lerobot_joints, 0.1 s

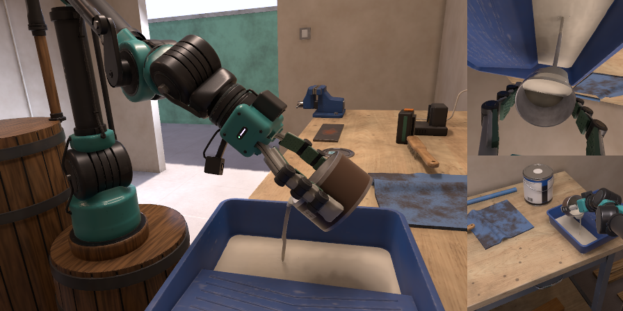R joints 26 -1 121 29 45 -39, 795 -228 124, 79 0 -62, 0 100 0, 89. Camera 834 -647 306, -37 88 -30, 93 37 -6
{"j1.pos": 26.2, "j2.pos": -1.4, "j3.pos": 120.8, "j4.pos": 29.5, "j5.pos": 45.2, "j6.pos": -38.8, "grip.pos": 77}

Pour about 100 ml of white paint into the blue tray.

{"j1.pos": 26.5, "j2.pos": -1.7, "j3.pos": 122.4, "j4.pos": 31.8, "j5.pos": 43.0, "j6.pos": -40.4, "grip.pos": 65}
